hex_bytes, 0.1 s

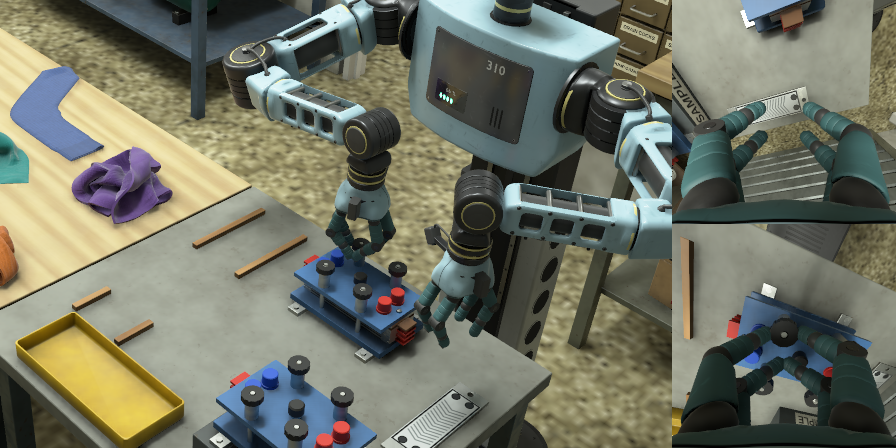R 126 1014 1355, 0 100 0, 93 0 -38, 22, tips 18 -19 130, 19 20 130, -19 5 126, -19 -6 126. L 258 980 1139, 0 100 0, 87 0 50, 37, tips 19 27 131, 19 -27 131, -19 -27 131, -19 27 131. Base. Camera 1125, 5 58 81, 100 -9 0

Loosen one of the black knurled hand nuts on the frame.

8038317FF80480052DEF880080080080081380D8008148088007F1809800800800800800800A8E800800800800800800800800800800800800800800800
